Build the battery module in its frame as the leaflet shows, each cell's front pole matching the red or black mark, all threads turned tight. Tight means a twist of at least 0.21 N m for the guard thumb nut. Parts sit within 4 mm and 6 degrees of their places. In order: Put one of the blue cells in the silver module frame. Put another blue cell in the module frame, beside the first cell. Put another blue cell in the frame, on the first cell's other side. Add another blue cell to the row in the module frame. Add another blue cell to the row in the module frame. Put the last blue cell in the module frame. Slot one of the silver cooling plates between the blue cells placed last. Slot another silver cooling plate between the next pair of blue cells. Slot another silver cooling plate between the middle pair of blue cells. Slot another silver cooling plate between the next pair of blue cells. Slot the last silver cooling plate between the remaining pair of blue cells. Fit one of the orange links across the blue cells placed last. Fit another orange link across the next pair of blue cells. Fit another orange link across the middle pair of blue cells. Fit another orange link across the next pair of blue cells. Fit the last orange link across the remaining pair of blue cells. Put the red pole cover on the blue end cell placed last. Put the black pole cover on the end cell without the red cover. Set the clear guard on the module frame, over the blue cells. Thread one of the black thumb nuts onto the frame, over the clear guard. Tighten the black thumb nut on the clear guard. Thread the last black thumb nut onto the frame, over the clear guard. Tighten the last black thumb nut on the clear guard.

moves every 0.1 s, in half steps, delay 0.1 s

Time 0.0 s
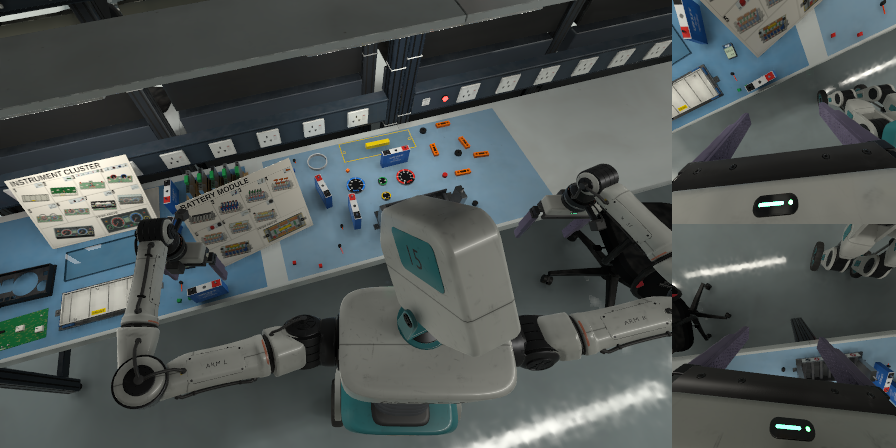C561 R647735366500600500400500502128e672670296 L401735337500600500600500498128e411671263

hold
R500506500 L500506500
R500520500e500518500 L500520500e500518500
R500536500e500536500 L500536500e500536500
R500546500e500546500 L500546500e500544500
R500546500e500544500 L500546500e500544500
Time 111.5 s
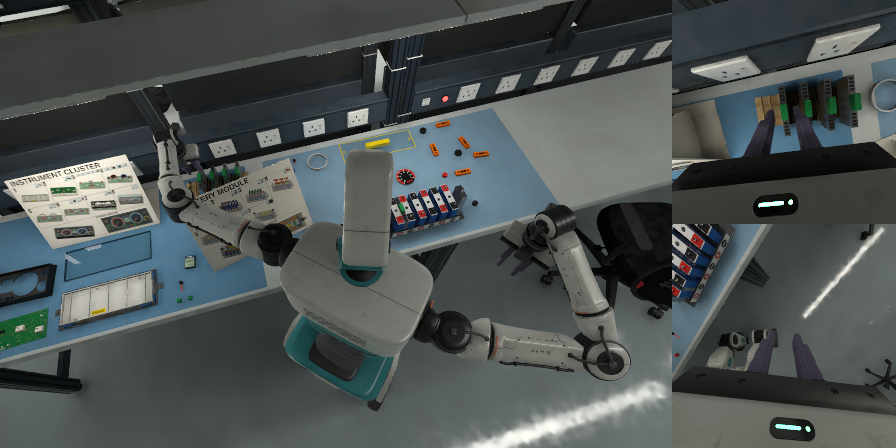C561 R618738342501600501573500431033e639704278 L354783468495597525598500520034e387711383

hold
L501512502
L501526502
L501534502
L500536500
L500534500
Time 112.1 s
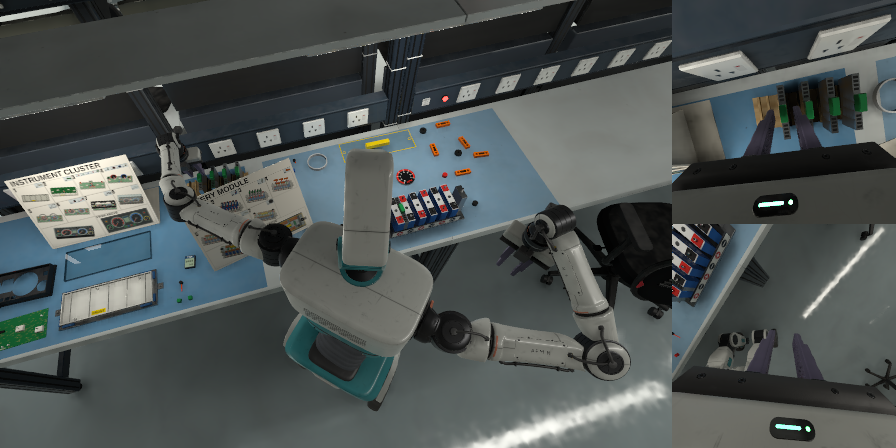C561 R618738342501600501573500431033e639704278 L354788469495597525598500520034e387711384

L498528501
L500516500
hold
hold
L500498500500500500472
hold
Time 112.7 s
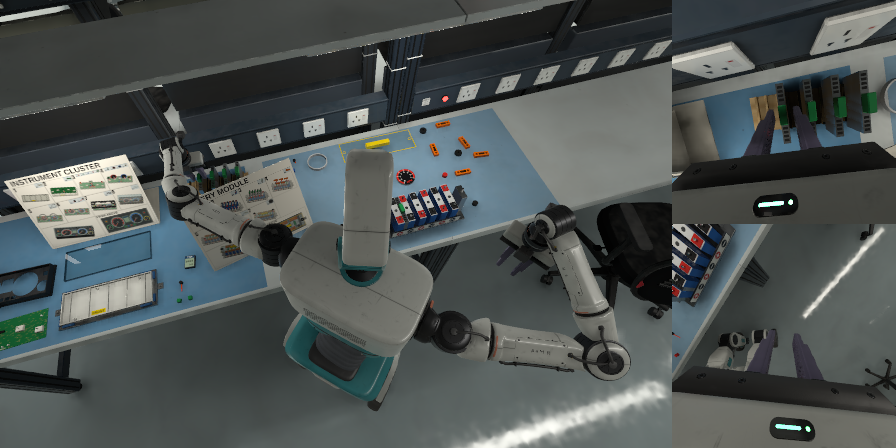C561 R618738342501600501573500431033e639704278 L354793469495597525598500520034e388712385

hold
hold
hold
hold
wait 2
L500482500
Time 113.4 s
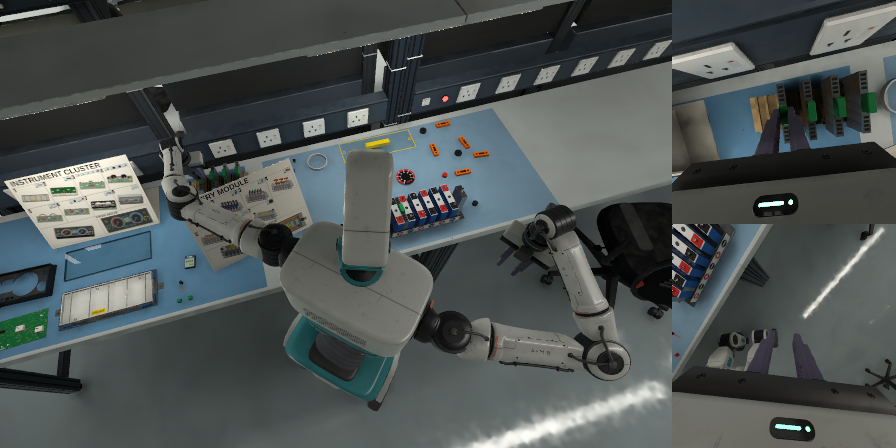C561 R618738342501600501573500431033e639704278 L354793469495597525598500520014e388711385

L499460498
L504434486500494500500
L507416470500486500500e475494447
L511420447502476499500e472496425
L516436429502468499500
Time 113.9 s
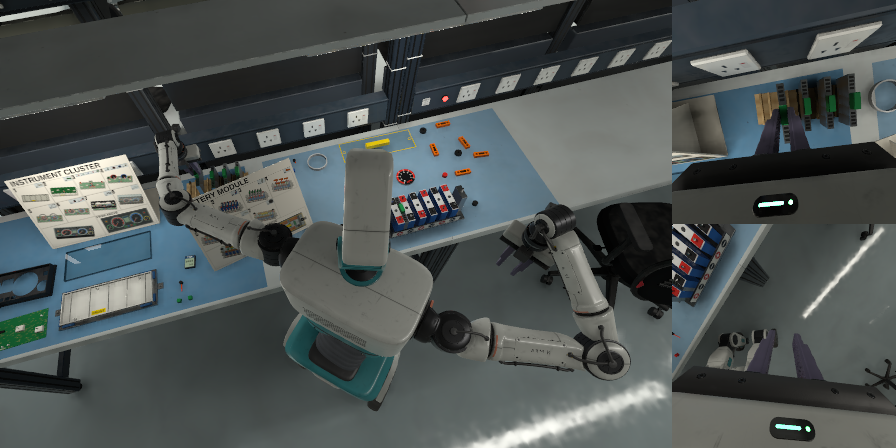C561 R618738342501600501573500431033e639704278 L355780466494597524597500524014e385710379

L519450421499466498500
L521458425499468498500
L515470440499474498500
L511482458497482499500
L507492478497490499500
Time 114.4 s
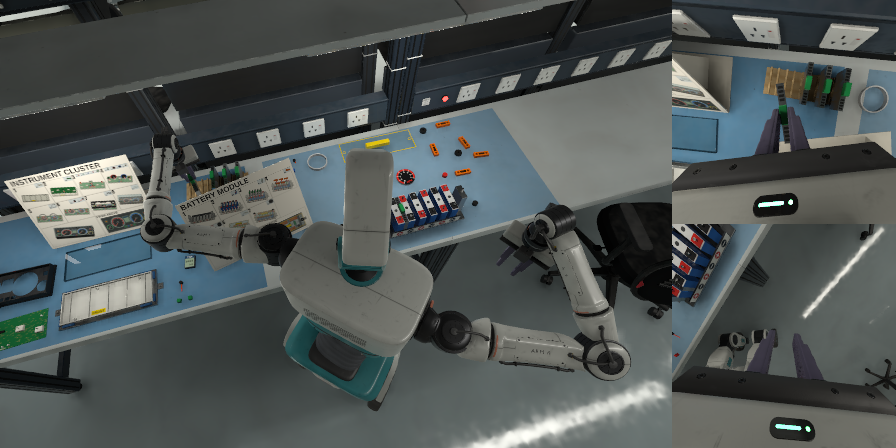C561 R618738342501600501573500431033e639704278 L359766447486596523586500551014e380708357

hold
hold
L500500500
B500500499
B500500490
B499500474
